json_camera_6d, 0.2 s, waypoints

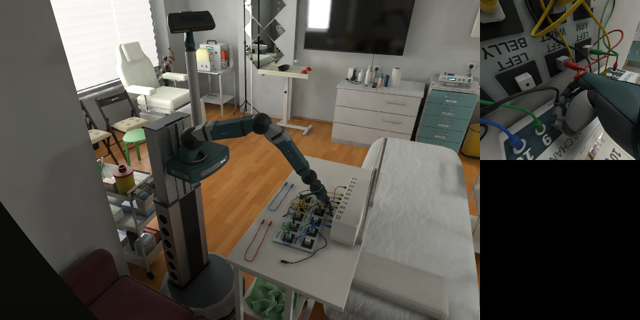R 459 276 1538, 43 86 -28, 43 8 90, 1, tips 18 34 107, 19 55 109, 7 45 63. Base. Camera 1915, -3 -87 -49
{"arm": {"position": [0.459, 0.276, 1.538], "rotation": [-0.795, 0.508, 0.332, 0.429, 0.083, 0.900], "gripper": 0.001, "thumb": [0.018, 0.034, 0.107], "index": [0.019, 0.055, 0.109], "middle": [0.007, 0.045, 0.063]}, "base": [0.000, 0.000, 0.000]}

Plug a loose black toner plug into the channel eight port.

{"arm": {"position": [0.462, 0.275, 1.538], "rotation": [-0.795, 0.509, 0.332, 0.428, 0.082, 0.900], "gripper": 0.000, "thumb": [0.019, 0.041, 0.103], "index": [0.020, 0.048, 0.104], "middle": [0.007, 0.045, 0.063]}, "base": [0.000, 0.000, 0.000]}
